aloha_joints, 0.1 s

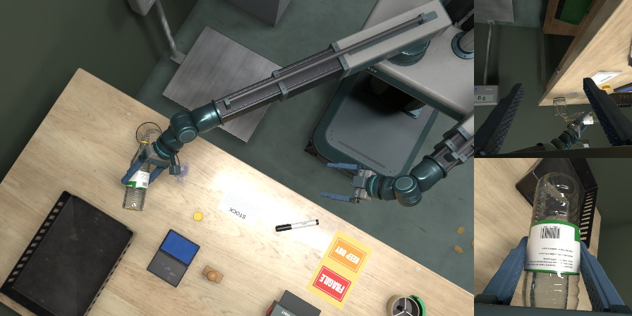R joints 36 157 157 27 -34 90, 827 -651 113, 82 -27 -51, 24 -64 73, 59. L joints -20 26 30 44 -64 -65, 528 -162 80, 20 -74 -65, 96 27 0, 80. Torso joints 626. Camera 797 -322 1401, -14 -8 -99, -51 86 0
[-0.348, 0.026, 0.030, 0.767, -1.112, -1.143, 1.00, 0.621, 0.157, 0.157, 0.467, -0.602, 1.576, 0.73, 0.626]

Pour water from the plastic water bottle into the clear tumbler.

[-0.347, 0.026, 0.030, 0.768, -1.112, -1.144, 1.00, 0.625, 0.156, 0.156, 0.502, -0.595, 1.563, 0.69, 0.626]
